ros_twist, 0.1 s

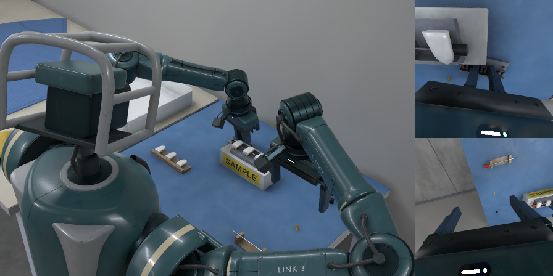R 368 -218 208, 18 0 -98, 0 100 0, 110. L 599 131 24, 17 -4 -98, 20 98 -1, 22. Base. Camera -324 -643 903, 57 57 -58, 71 -70 2

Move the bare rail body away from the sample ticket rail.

right_twist: {linear: {x: 0.000, y: 0.000, z: 0.000}, angular: {x: 0.00, y: 0.00, z: 0.00}}
right_gripper: {position: 0.110}
left_twist: {linear: {x: 0.000, y: -0.001, z: -0.003}, angular: {x: 0.00, y: 0.00, z: 0.00}}
left_gripper: {position: 0.013}
cmd_vel: {linear: {x: 0.000, y: 0.000}, angular: {z: 0.00}}
